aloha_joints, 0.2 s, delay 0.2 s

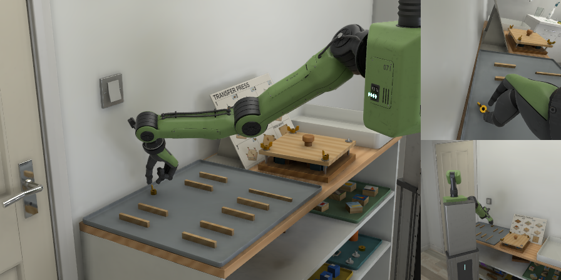R joints 38 36 47 -102 151, 476 -581 56, 28 -28 -92, -95 -18 -24, 7, tips 15 31 124, 15 62 125, 7 44 74, -10 40 66. Torso joints 781. Base. Camera 1079 1103 766, -40 -86 -31, -90 43 -2
[0.670, 0.621, 0.817, -1.774, 2.642, 0.07, 0.015, 0.031, 0.124, 0.015, 0.062, 0.125, 0.007, 0.044, 0.074, -0.010, 0.040, 0.066, 0.781, 0.000, 0.000, 0.000]

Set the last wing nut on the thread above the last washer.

[0.671, 0.607, 0.762, -1.715, 2.664, 0.07, 0.015, 0.031, 0.124, 0.015, 0.062, 0.125, 0.007, 0.044, 0.073, -0.010, 0.040, 0.067, 0.781, 0.000, 0.000, 0.000]
